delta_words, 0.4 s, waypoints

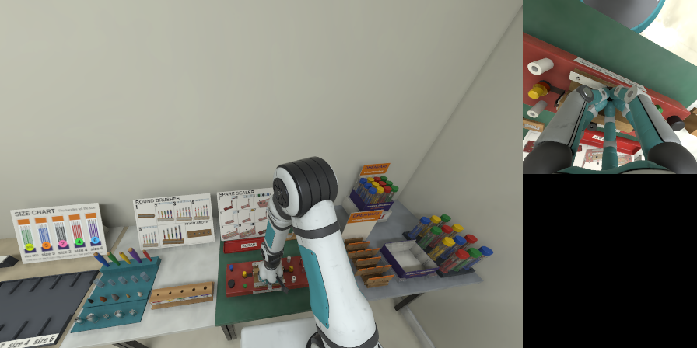R 40 863 352, 0 100 0, -92 0 38, 10, tips 0 -13 147, 12 -4 147, 7 10 147, -8 11 147, -12 -4 147. Base. Camera 956, 0 60 80, 100 0 0

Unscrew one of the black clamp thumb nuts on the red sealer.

R down 1 cw 49 close 1t500501500i499500500m500499500r501499500l501500500 B500500500
